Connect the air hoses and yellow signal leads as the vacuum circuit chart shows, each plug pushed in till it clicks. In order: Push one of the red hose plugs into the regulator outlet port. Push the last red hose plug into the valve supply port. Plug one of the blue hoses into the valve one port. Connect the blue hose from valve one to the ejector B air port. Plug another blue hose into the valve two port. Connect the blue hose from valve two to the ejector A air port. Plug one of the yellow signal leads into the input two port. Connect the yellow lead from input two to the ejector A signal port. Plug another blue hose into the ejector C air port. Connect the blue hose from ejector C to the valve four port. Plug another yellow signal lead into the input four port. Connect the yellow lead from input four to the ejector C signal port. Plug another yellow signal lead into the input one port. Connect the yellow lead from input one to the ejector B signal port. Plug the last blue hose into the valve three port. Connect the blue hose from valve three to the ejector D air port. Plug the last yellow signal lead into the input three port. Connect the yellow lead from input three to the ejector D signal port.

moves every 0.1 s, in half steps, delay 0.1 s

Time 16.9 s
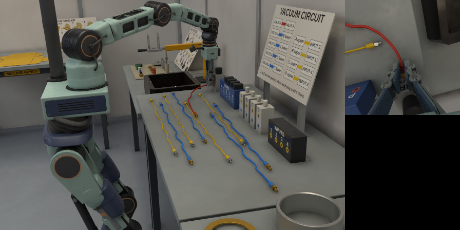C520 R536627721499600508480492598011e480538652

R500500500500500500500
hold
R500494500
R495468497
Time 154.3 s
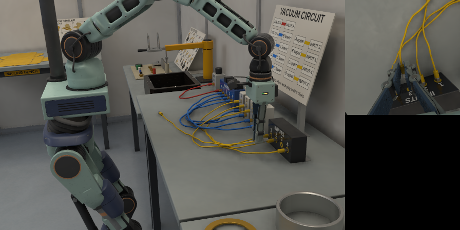C520 R562623532500600500484500599011e491510560

R521512505
R506504501
hold
hold
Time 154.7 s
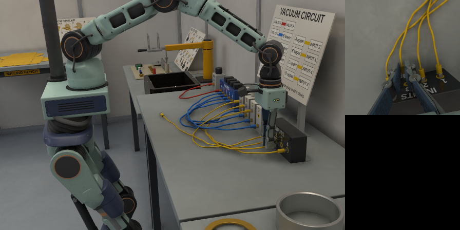C520 R568627533501600499481501598011e495516560

R508500500
R514500501
R518502504
R516500503500500498500
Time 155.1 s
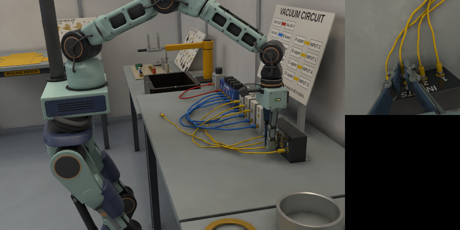C520 R569627533501600499481501598011e495518560

R516498503501500496500
R518498502
R524496503501500494500
R528494504500500492500
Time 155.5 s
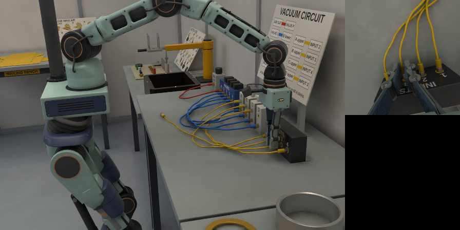C520 R572627534501600500481500598011e496521560

R528494504
R520494502
R508496500498500498500
R498498500498500502500
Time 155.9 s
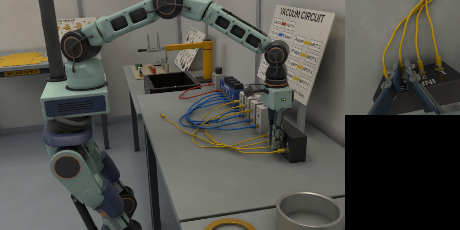C520 R573627534502600500481500598011e497521560

R496500499500500502500
R496500499
hold
R496500499
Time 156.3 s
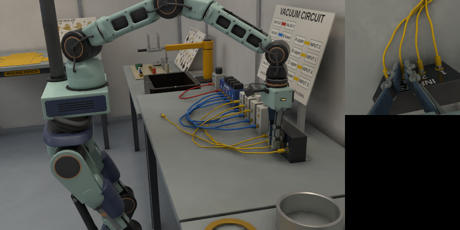C520 R573627534501600500481501598011e497521561

R496500499500500502512
hold
hold
hold
